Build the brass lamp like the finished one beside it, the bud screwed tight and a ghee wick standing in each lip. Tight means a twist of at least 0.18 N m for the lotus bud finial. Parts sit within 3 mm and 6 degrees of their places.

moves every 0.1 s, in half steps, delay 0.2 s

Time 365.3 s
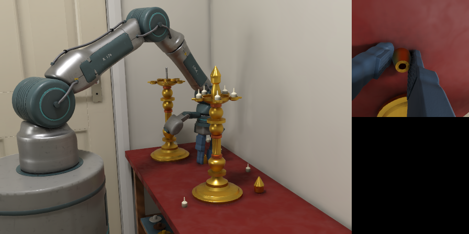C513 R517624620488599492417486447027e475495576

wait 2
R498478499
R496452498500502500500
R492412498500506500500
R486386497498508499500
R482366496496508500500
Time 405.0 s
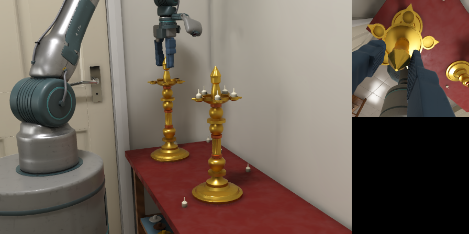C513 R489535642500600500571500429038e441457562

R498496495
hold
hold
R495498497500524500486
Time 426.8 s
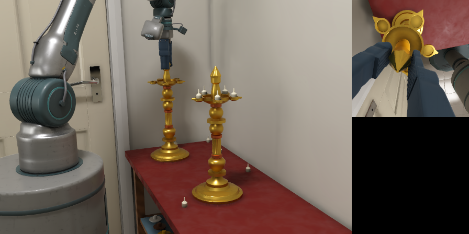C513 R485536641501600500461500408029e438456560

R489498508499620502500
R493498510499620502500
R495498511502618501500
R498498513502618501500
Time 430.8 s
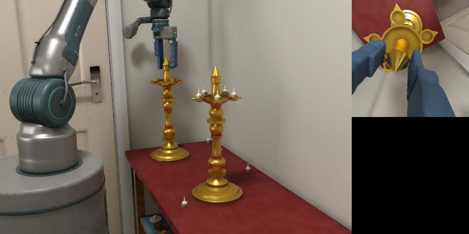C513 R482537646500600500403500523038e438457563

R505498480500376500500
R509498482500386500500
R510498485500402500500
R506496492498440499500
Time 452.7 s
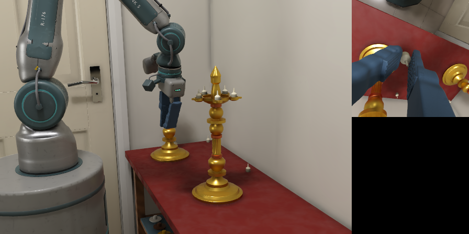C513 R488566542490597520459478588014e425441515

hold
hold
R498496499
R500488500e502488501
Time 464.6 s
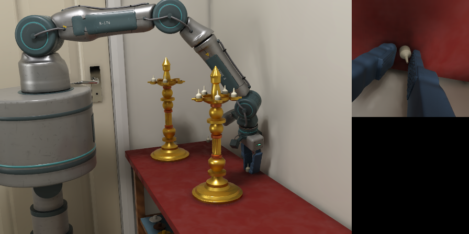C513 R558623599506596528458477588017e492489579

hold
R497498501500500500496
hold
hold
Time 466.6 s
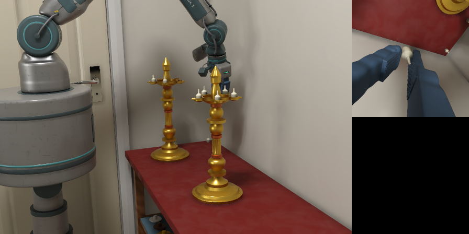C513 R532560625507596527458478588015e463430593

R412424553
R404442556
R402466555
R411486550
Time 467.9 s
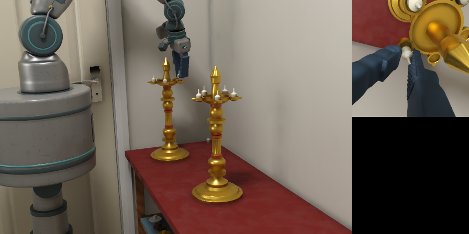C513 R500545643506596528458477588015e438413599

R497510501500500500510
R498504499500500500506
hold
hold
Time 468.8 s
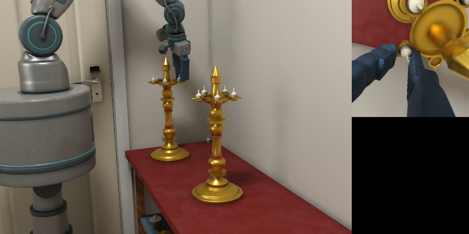C513 R500546643506596527458477588021e439413600

R496458500500490500500
R502470501498474504500
R507478503497454505500
R513484504495436506500
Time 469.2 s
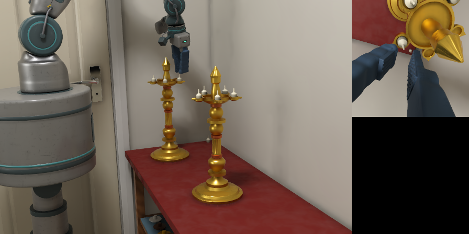C513 R500538644503596527451478584021e436411598

R520486505494424508500
R524488505492418507500
R527496504490416506500
R527502504489414504500
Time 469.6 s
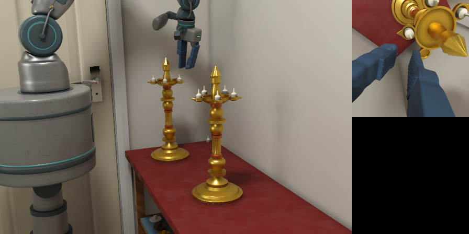C513 R504536645486597520417477552021e444416601

R529508505488416503500
R530514508487416500500
R529522510487416498500
R528530511488416497500
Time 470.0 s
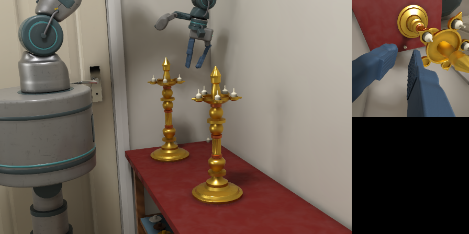C513 R510537646477597501403477498021e453426609

R530538512487416494500
R530544517486416491500
R530552521487416489500
R529560527490418488500
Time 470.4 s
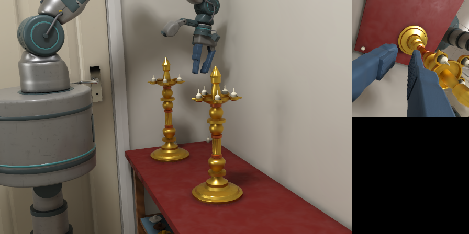C513 R517545649486597481420478445021e457434619

R529568532491418487500
R528576538494416486500
R526586546494416484500
R527596555498418481500
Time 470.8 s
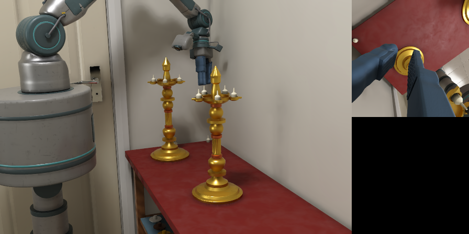C513 R523559656508596472462477411021e457441628

R525602563500422482500
R520606568503426484500
R519608571505432485500
R515610574507438486500
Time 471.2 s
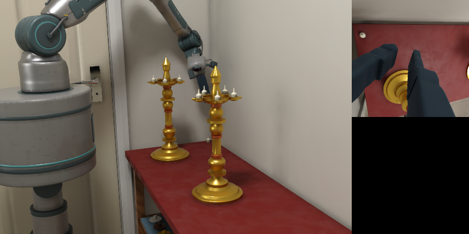C513 R529579669531593481512477404021e458451637

R512608577507444486500
R509604573509450486500
R505594567510460489500
R503570548508472493500
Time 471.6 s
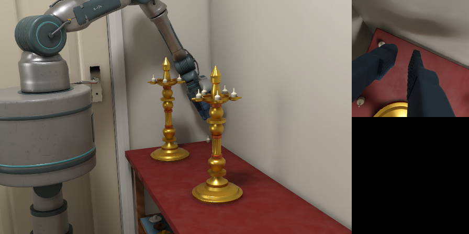C513 R532601684544590499548476415021e461468644

R501544530506484496500
R501518512
hold
R499496497503500499500
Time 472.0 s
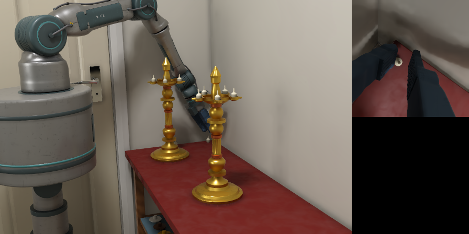C513 R532612692546589508558477422021e463479647

hold
hold
hold
hold
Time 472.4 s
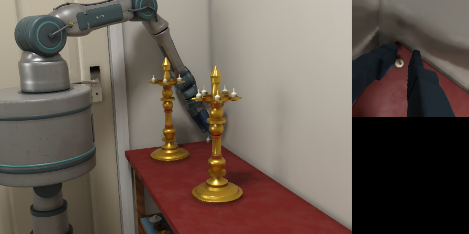C513 R533612692546588509558478422021e463478647

hold
R498496495
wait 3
R500518496
R503540495
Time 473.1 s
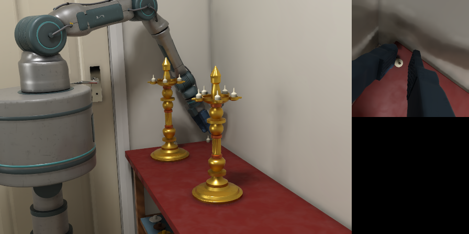C513 R533612691546588509558478422021e463478647

R502550492
R500540496500500500491
R497520496
R496506498
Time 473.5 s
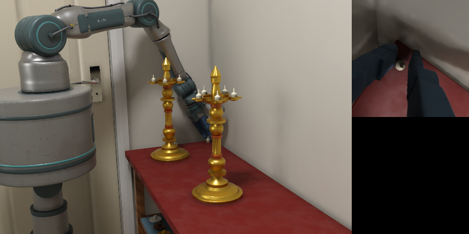C513 R533621691546589509558478422021e464486647

hold
hold
R496498498501500498497
hold
hold
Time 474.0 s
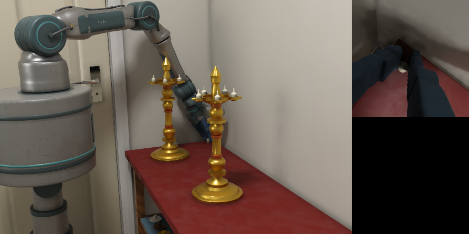C513 R533622691546588509558478422015e464487647

hold
R496486494
R496468489499504502500
R494440475501512503500
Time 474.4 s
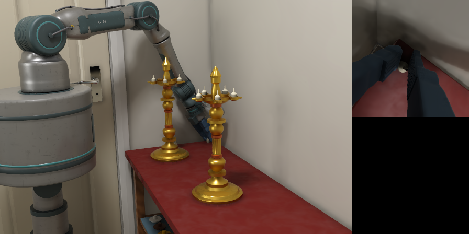C513 R533621691546588509558477422015e464486648

R491420460500518504500
R488398447499526506500
R488384443497530505500
R489376446498534504500
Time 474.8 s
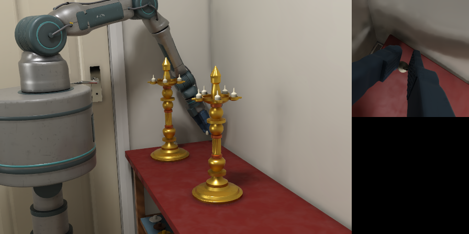C513 R532607685545589504549479416015e463472644

R486376451500534504500
R486374455500538504500
R483374458498540504500
R477374460499542502500
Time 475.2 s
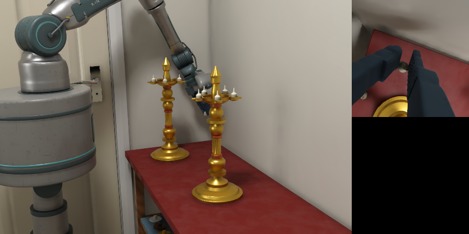C513 R530582675542590494529480406015e457451638

R471374464500544500500
R459378460499548497500
R446384456496550498500
R426402451496554498500
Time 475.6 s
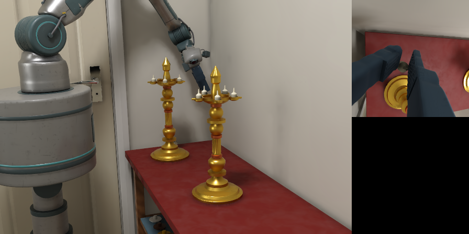C513 R525561668539590484503481402015e451439633

R411422446496556498500
R402454441495552497500
R407478444494546499500
R430500457496536500500
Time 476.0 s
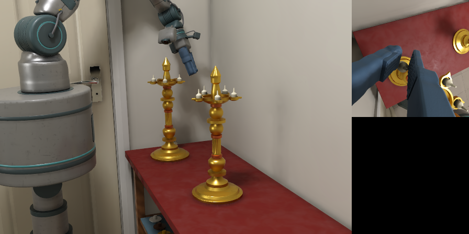C513 R508542657532589467464480409015e438424626

R456508472497526501500
R478506485499514502500
hold
R497498496
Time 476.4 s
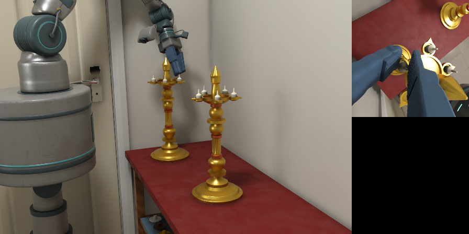C513 R498543651525588460447478418015e435422626

hold
hold
hold
R498504495
R498510495
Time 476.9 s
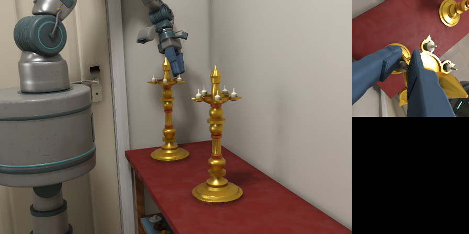C513 R497544651524588460447478418015e435422626

R498514495
R499510497500500500506
R497504496
R497502496
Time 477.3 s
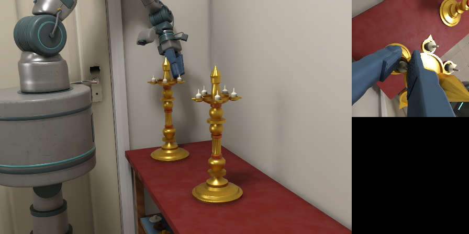C513 R497546651524588460447478418015e436423627

hold
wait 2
R496482494
R496464494500502500500
R497448496502506501500
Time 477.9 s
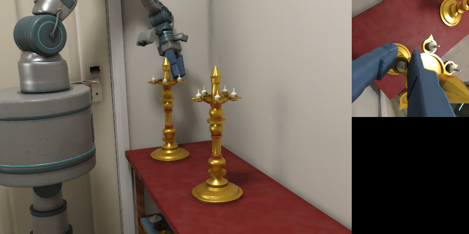C513 R497546651524588460447478418021e436423626

R500450504503512504500
R507460528509526513500
R510474552518540522500
R508502575525552526500
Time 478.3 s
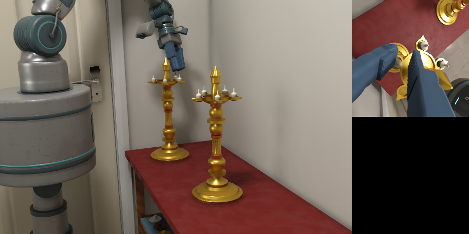C513 R497537651520589460442478421021e435420624

R498534586528558525500
R488572579524556519500
R482598565520548514500
R479614543514538507500
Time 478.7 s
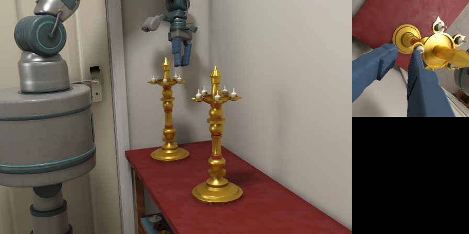C513 R498539667492596473421478443021e445431629

R479618530511530505500
R478620518508524502500
R480622513508520502500
R480622508506516501500
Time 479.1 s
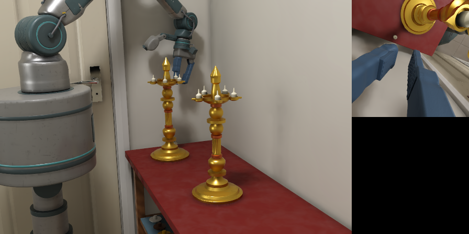C513 R495559675482597483411477461021e451440634

R482620505504512500500
R482618500504508500500
R486614497504506500500
R488608497506504501500
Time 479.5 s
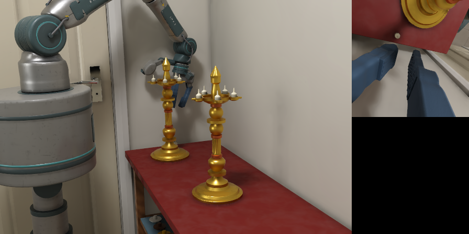C513 R491587678479597489407477471021e458457641

R490598497
R493574497504500500500
R495548497
R499520497
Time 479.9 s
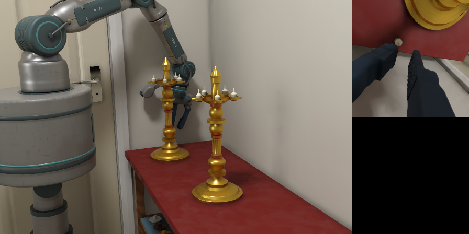C513 R489609678478597492407477473021e462471644

R499504497503500499500
hold
hold
hold
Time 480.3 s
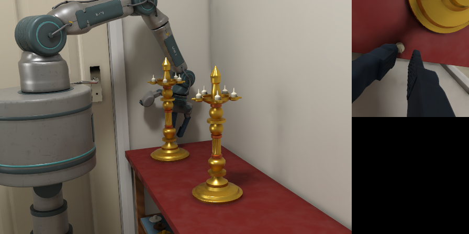C513 R489614678478597493407478472021e463473645

hold
hold
R500498500
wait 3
R500518496
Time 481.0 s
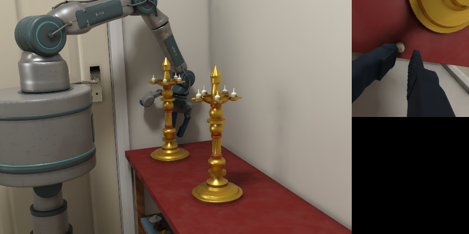C513 R489614678479597494407478472021e463473645

R500540496
R500550496
R501538498500500500491
R501520498
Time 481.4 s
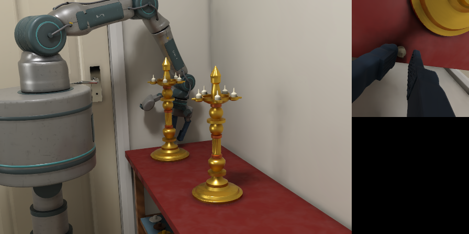C513 R489620678478597493407477472021e464479646

hold
R501498498
hold
hold
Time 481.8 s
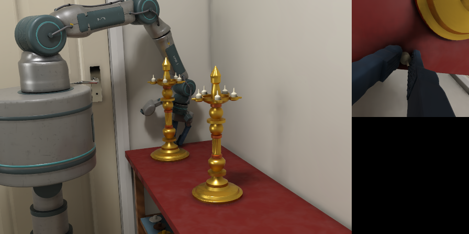C513 R489623678478597493407477472015e465482646

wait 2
R499480497
R500458500500502500500
R502424501501504498500
R500400500501504498500
R501384503
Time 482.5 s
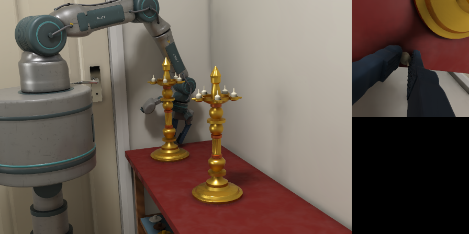C513 R490618678478597494406477473015e464475645

R502382505500498500500
R505382509500492500500
R506380510503490499500
R505378507502486501500
